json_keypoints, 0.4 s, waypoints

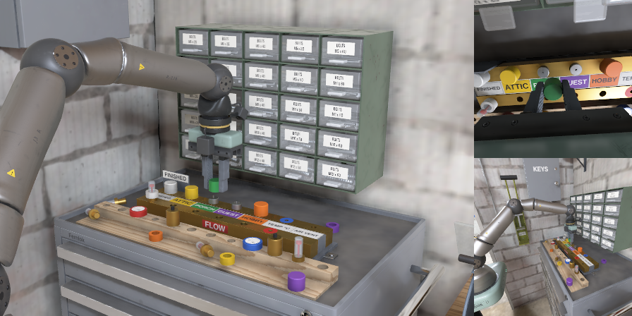R 660 40 80, 0 0 -100, -2 -100 0, 29. Camera -329 -656 493, 81 52 -28, 54 -84 0
{"arm": {"points": [660.2, 39.9, 199.7, 660.8, 64.2, 79.7, 659.9, 15.4, 79.7]}}

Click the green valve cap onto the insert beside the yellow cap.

{"arm": {"points": [674.1, 57.5, 186.5, 675.1, 79.1, 66.5, 674.2, 36.3, 66.4]}}
